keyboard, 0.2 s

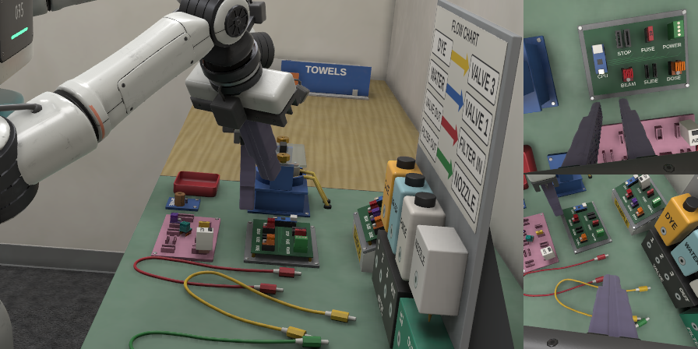R 33 315 998, 30 82 49, 86 0 -52, 0. L 8 468 1293, 4 100 1, -1 1 -100, 25. Base. Camera 1380, 2 31 95, 100 -7 0

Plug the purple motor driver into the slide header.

L> a43 r1 s4
